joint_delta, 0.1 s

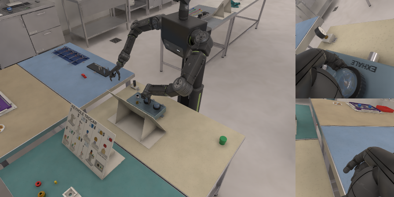R joints -2 70 -38 109 7 -30 107, 439 -332 160, 22 41 -88, 88 -47 0, 32, tips 13 8 104, 13 70 105, 5 37 62, -8 34 55, -18 33 50. L joints 52 20 -104 86 80 -35 -47, 327 -42 70, 0 3 -100, 31 95 3, 65, tips 13 0 105, 20 -78 106, 6 -78 105, -8 -34 53, -18 -32 48. Torso joints 923. Base. Camera 1054 987 1154, -44 -62 -64, -81 59 -2

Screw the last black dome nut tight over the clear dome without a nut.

R499501501502499499501500t500500500i500501500m500500500r500500500l500500499 L349559637601076483976501t500500500i500500500m500500500r500500501l501500501 B500500500
